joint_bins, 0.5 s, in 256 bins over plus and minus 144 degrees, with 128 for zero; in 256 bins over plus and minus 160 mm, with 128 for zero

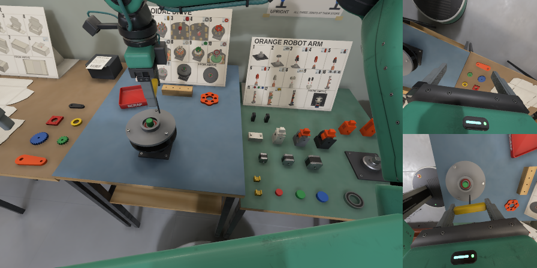R joints 120 10 -100 94 -62 84 -6, 508 59 220, 1 0 -100, 100 -8 1, 71. L joints 108 77 -79 120 109 -112 47, 421 400 236, 0 0 -100, 0 100 0, 110. Torso joints 505. Base. Camera 131 -8 491, 63 -9 -77, -14 -99 0

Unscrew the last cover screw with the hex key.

133 125 119 124 134 123 177 142 128 128 128 128 128 128 128 255 129 128 128 128
